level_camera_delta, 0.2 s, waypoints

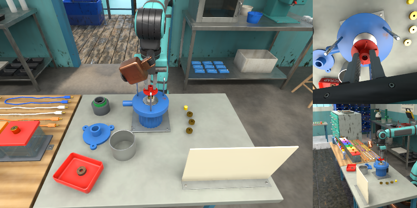R -15 384 538, 0 100 0, 100 0 4, 20. Camera 582, 1 66 75, 100 -2 0

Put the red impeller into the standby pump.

R500507500500500500491
